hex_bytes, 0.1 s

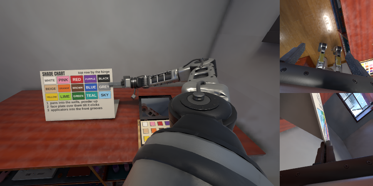R -172 272 492, -100 2 -4, 2 -50 -87, 3. L -422 98 -15, 0 100 0, 50 0 87, 110. Base. Head -60 34. Camera 468, 0 57 82, 100 0 0

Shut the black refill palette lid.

80180072B800800800FFF800800800800800800000800800800800800
